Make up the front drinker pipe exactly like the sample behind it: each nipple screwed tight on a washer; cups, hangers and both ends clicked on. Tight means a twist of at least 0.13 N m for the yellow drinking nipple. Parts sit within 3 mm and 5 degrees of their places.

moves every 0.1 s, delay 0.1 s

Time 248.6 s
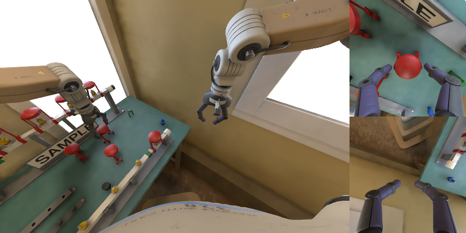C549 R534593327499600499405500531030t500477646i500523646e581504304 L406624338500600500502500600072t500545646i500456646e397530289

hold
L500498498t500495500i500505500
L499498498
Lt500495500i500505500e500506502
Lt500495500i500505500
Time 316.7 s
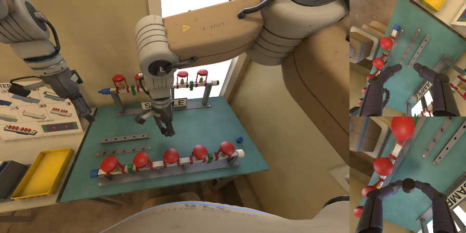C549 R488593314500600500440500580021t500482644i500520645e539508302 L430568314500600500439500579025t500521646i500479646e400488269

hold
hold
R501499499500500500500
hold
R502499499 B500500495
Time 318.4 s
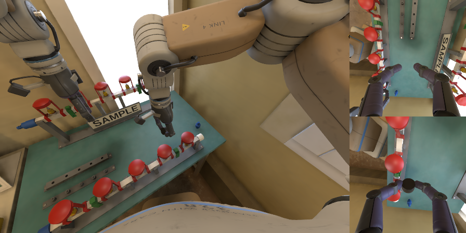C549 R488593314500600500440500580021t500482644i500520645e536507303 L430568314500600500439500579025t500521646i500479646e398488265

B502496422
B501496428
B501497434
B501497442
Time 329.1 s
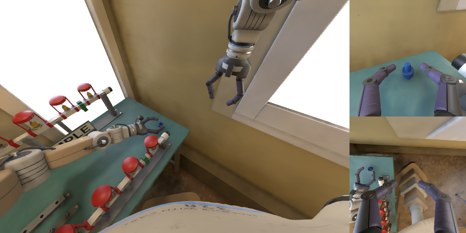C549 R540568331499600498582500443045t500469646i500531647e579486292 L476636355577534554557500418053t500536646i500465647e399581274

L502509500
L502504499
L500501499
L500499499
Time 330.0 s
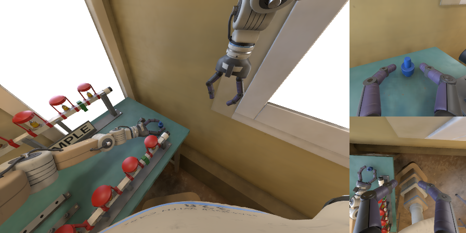C549 R540568331499600498582500443045t500469646i500531647e579486292 L476639356577534554557500418046t500532646i500469647e401582274

L500499498500500500500t500495500i500506500
Lt500495500i500506500
Lt500495500i500506500
Lt500495500i500506500
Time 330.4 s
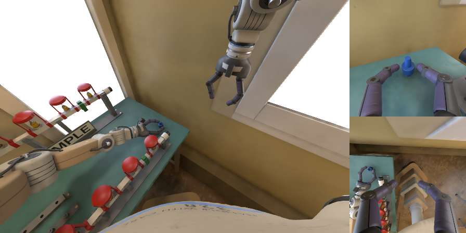C549 R540568331499600498582500443045t500469646i500531647e579486292 L476639356577534554557500418036t500527646i500475647e401583274

Lt500495500i500506500
Lt500495500i500506500
Lt500494500i500506500
Lt500484494i500524490
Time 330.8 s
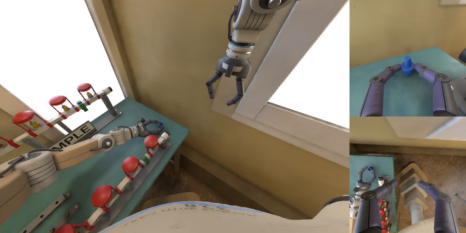C549 R540568331499600498582500443045t500469646i500531647e579486292 L476639356577534554557500418026t500522647i500479648e401583274

Lt500469483i500545471
Lt500459472i500556452
L500497499t500460473i500555453
L500489499t500460474i500556453
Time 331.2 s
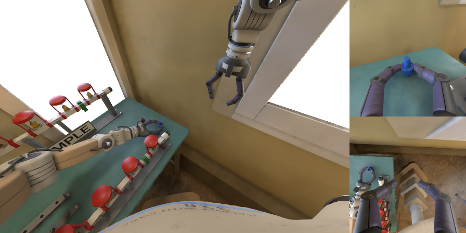C549 R540568331499600498582500443045t500469646i500531647e579486292 L476639356577534554557500418021t500519645i500481647e401582274

L500481499t500461475e490490504
L500473499e486485504
L500466499
L500457499
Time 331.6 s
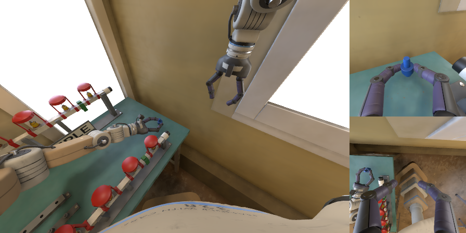C549 R540568331499600498582500443045t500469646i500531647e579486292 L476629356577534554558500418021t500518645i500480647e395577275

L500452499
L500454499
L500463498e489481504
L500476499e494486504
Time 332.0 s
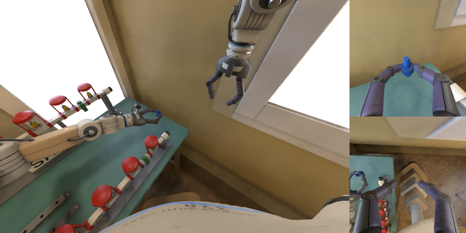C549 R540568331499600498582500443045t500469646i500531647e579486292 L476613356577534554558500418021t500518645i500480647e389571276

L501487499
L500494499
hold
L500498499
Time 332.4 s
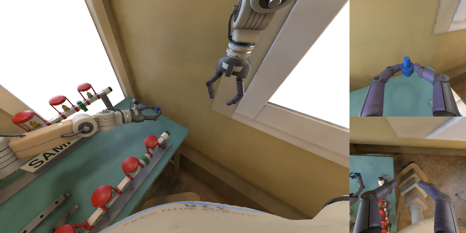C549 R540568331499600498582500443045t500469646i500531647e579486292 L476608356577534554557500418021t500518645i500480647e387567276

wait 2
B500500505
B500500514
B500500525
B500500535
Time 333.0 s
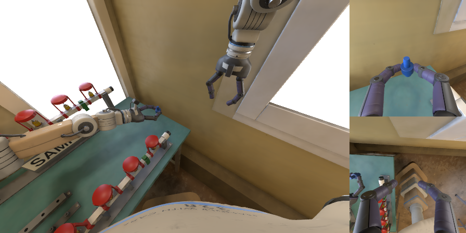C549 R540568331499600498582500443045t500469646i500531647e578486293 L476608356577534554557500418021t500518645i500480647e386567275

B500500544
B501500553
B501500561
B501500568
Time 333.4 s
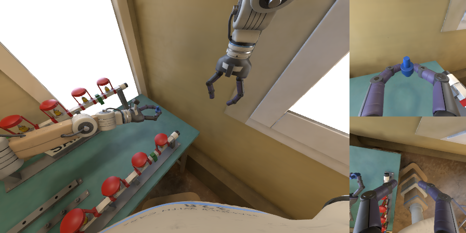C549 R540568331499600498582500443045t500469646i500531647e577486294 L476608356577534554557500418021t500518645i500480647e386567274

B500501575
B500501578
B500500583
B501500582
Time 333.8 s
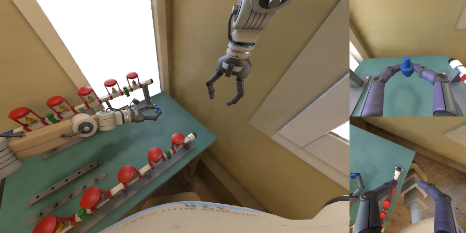C549 R540568331499600498582500443045t500469646i500531647e579486291 L476608356577534554557500418021t500518645i500480647e387567276

B501500583
B501501582
B500501579
B500500576
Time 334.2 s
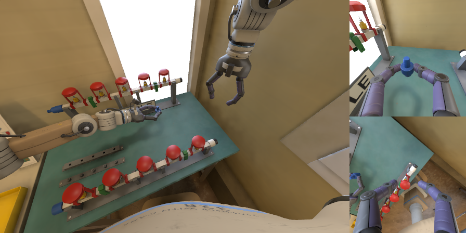C549 R540568331499600498582499443045t500469646i500531647e577486294 L476608356577534554557500418021t500518645i500480647e386567273

B500500571
R501499498500500500500 B501500566
B501500557
B500500548
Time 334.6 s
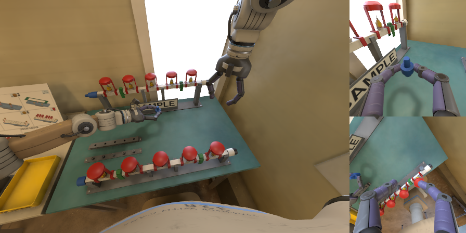C549 R540568331499600498582499443045t500469646i500531647e579486292 L476608356577534554557500418021t500518645i500480647e387567276

Lt500462476i500556452 B500501539
R501498498 B500500530
B500500519
B500500509
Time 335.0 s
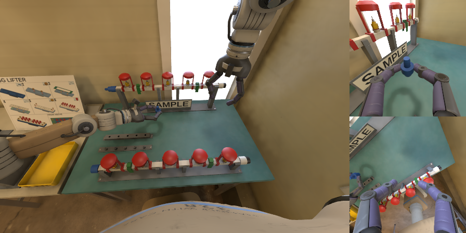C549 R540567331499600497582499443045t500469646i500531647e579486292 L476608356577534554557500418021t500519645i500480647e387567276

hold
hold
hold
hold
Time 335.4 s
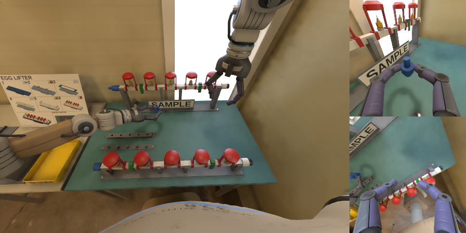C549 R540568331499600498582499443045t500469646i500531647e579486292 L476608356577534554557500418021t500519645i500480647e387567276

L492499492506504508500
L482499484513510516500
L470499475521517525500
L463500468526522532500
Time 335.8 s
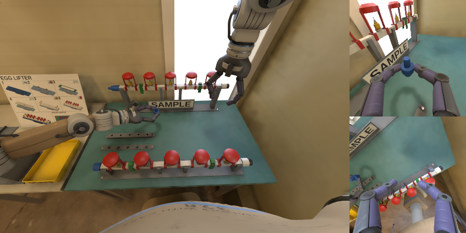C549 R540568331499600497582499443045t500469646i500531647e579486292 L473608353576538552551513415021t500519645i500480647e384564275

L459500465529526534500
L457500464530530535500e473465481
L457501464528532534500e478466482
L457500464528534533500
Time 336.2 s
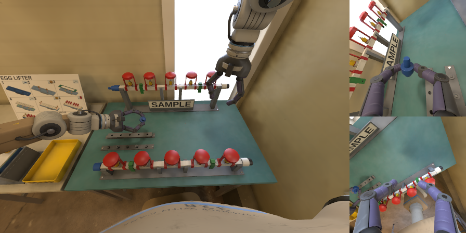C549 R540567331499600497582499443045t500469646i500531647e579486292 L456609340572552545504561421021t500519645i500480647e372552268

L458501464527536531500
L457501464526539530500
L457501464525541529500
L458500464523541527500
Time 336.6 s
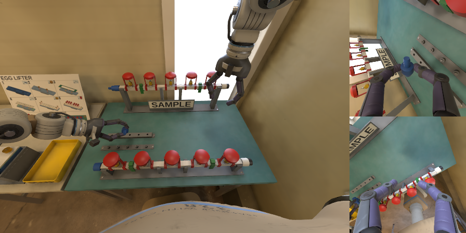C549 R540568331499600497582499443045t500469646i500531647e579486292 L436611324564569533437572472021t500519645i500480647e362539255

L458501464522543526500
L458501464521545525500e494484482
L458501464519547523500e495486484
L459501464518547520500e497489484
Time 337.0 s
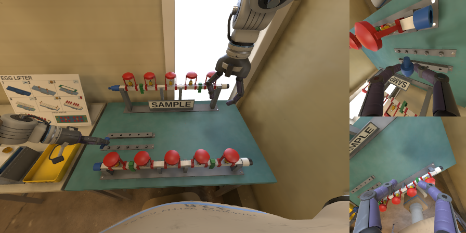C549 R540568331499600497582499443045t500469646i500531647e579487292 L417612309554581521419544539021t500519645i500480647e358533245

L459502465516549519500t500462477i500556451e497492487
L462505467515550518500e499497492
L473518476513550516500
L487530487511546513500
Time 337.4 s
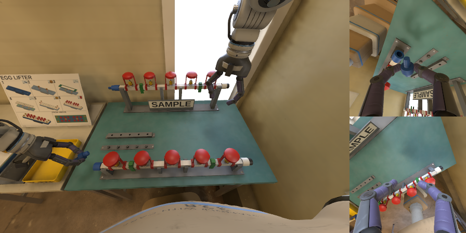C549 R540567331499600497582499443045t500469646i500531647e579486292 L402613297544589510452514586021t500519645i500481647e357531240

L502531495507533509500e505508524
L511523498503518505500
L511513499501507502500
L507505499
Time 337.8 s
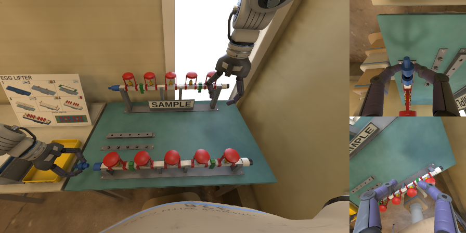C549 R540568331499600498582499443045t500469646i500531647e579486292 L401626293535594500497501600021t500519645i500481647e359534247

hold
hold
hold
hold
hold
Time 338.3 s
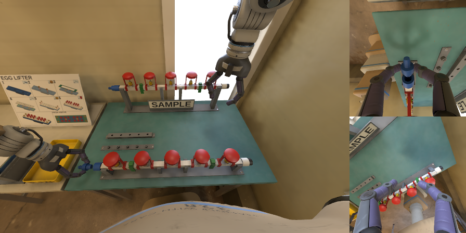C549 R540568331499600498582499443045t500469646i500531647e579486292 L402627294534594500499500600021t500519645i500481647e359535249

hold
L507498499
L513498499500501500500
L516498499
L514498500500501500500
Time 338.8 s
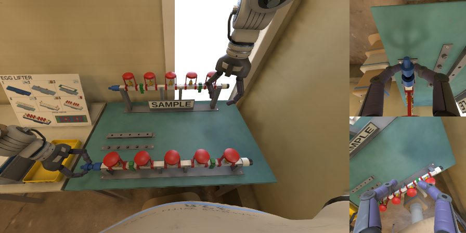C549 R540568331499600498582499443045t500469646i500531647e579486292 L406627293534594500499500600021t500519645i500481647e360535250

L510498500
L506498499
hold
hold
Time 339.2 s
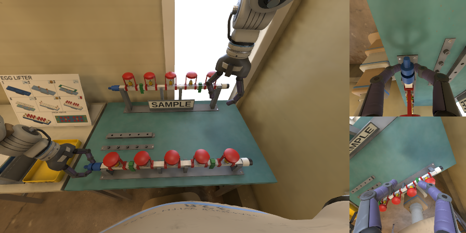C549 R540568331499600498582499443045t500469646i500531647e579486292 L408627294534594500500500600021t500519645i500481647e360535252

hold
L503499500
L506499500
L507498499
L508498499
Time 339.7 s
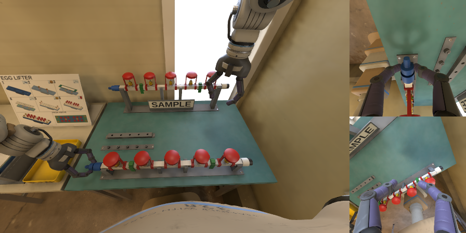C549 R540568331499600498582499443045t500469646i500531647e579486292 L410627294534594500500500600021t500519645i500481647e361535252

L508498499i500556450
L509499499
L510498499
L512498499
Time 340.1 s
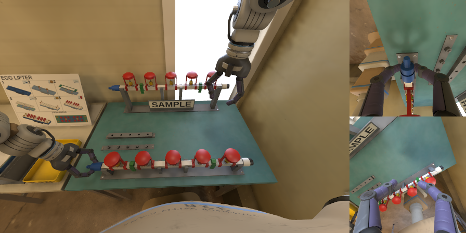C549 R540567331499600498582499443045t500469646i500531647e580486292 L412627294534594500499500600021t500519645i500481647e362535253

L513498500t500460474i500556454
L514498500
hold
L514498500
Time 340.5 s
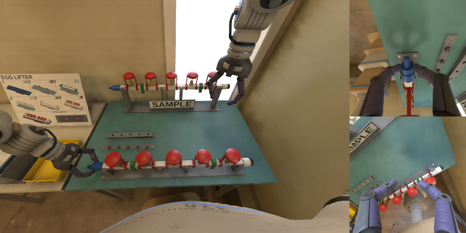C549 R541567331499600498582499443045t500469646i500531647e581487292 L413627294533594500499501600021t500518645i500480647e363535254

L515498500
hold
hold
L505498499t500478490i500535483
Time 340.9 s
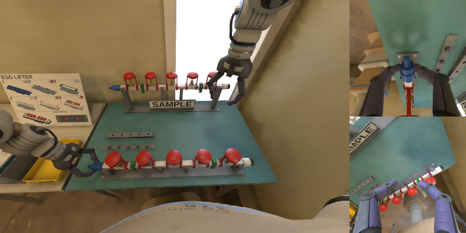C549 R541567331499600498582499443045t500469646i500531647e582487292 L413627294533595500499501600021t500518645i500480647e364535255

L497498499t500501500i500501500
L494498499t500502500i500498500
L492499499t500504500i500497500
L485498499t500510500i500490499
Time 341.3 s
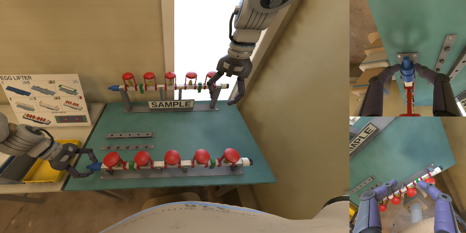C549 R540568331499600498582500443045t500469646i500531647e579486292 L409627294534594500500500600028t500521645i500477647e360535252

L481495498t500512501i500489499
L486484498t500507501i500492500
L494471499i500498500
L501459499
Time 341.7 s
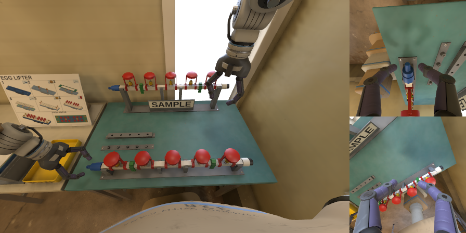C549 R540567331499600497582499443045t500469646i500531647e579486292 L404623293535594500500500600047t500532646i500468647e359534249

L506451499
L508448500
L509451499e503478500
L508459499
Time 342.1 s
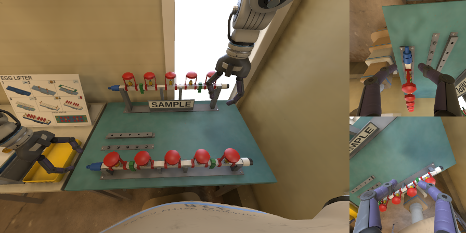C549 R540568331499600497582499443045t500469646i500531647e579486292 L405604294534594500500500600046t500531646i500469647e358528245

L506469499
L504481499
L502490500
hold
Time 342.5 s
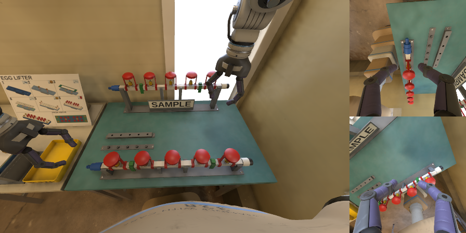C549 R540567331499600498582499443045t500469646i500531647e579486292 L407593294534594500500500600046t500531646i500469647e359522245

L501498499
hold
L502498499
hold
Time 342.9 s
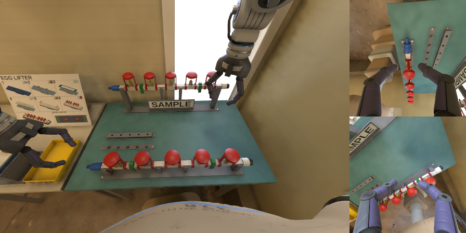C549 R540567331499600498582499443045t500469646i500531647e579486292 L407592294534594500500500600046t500531646i500469647e360522245

hold
hold
hold
hold
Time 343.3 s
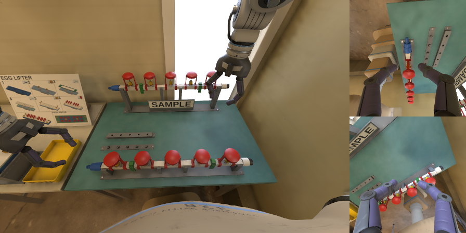C549 R540567331499600498582499443045t500469646i500531647e579486292 L407592294534594500500500600046t500531646i500469647e360522245

done
